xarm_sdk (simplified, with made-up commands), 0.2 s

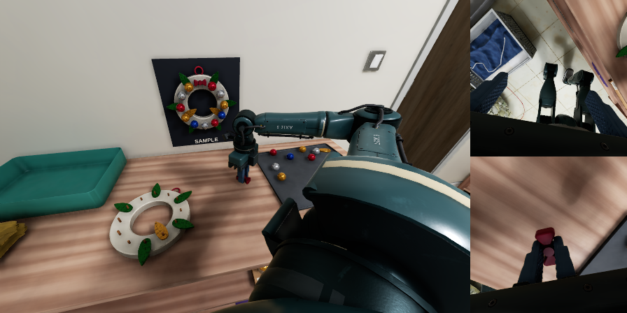R 353 -432 99, 0 0 -100, 10 -99 0, 16. L 362 206 346, 0 0 -100, 0 -100 0, 110. Base. Head -50 35. Camera 86 -67 506, 53 -63 -57, -77 -64 0
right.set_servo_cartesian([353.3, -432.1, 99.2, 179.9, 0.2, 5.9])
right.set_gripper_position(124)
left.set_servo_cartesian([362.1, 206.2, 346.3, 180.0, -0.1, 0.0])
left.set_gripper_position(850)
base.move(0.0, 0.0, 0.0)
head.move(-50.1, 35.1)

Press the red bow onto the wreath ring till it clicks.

right.set_servo_cartesian([394.3, -393.8, 99.2, 179.9, 0.2, 9.4])
right.set_gripper_position(68)
left.set_servo_cartesian([362.0, 206.2, 346.3, 180.0, 0.0, 0.0])
base.move(-0.1, 0.0, 0.0)
